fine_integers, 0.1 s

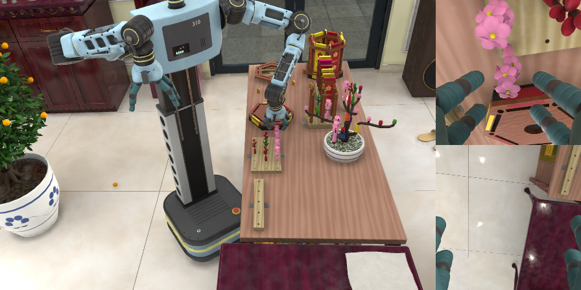R 455 -287 569, 0 0 -100, 47 88 0, 112, tips 19 -66 131, 19 66 131, -19 66 131, -19 -66 131. L 264 309 90, -20 21 -96, -72 -69 0, 44, tips 19 30 131, 19 -30 132, -19 -30 132, -19 30 132. Base. Camera 1416 -566 1197, -69 34 -64, 51 86 -9
45465,-28710,56947,-7677,-30437,-5,11170,1857,-6587,13115,1857,6571,13121,-1857,6571,13121,-1857,-6573,13120,26397,30863,9010,-27560,11737,4150,4384,1859,2987,13111,1857,-3018,13156,-1857,-3005,13158,-1857,3033,13156,0,0,0

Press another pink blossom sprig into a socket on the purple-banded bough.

45483,-28693,56944,-7676,-30437,-5,11170,1857,-6583,13116,1857,6567,13123,-1857,6567,13123,-1857,-6567,13123,26436,30944,6371,-27576,11715,4151,3492,1859,2487,13111,1857,-2418,13156,-1857,-2405,13158,-1857,2433,13156,5,0,-4
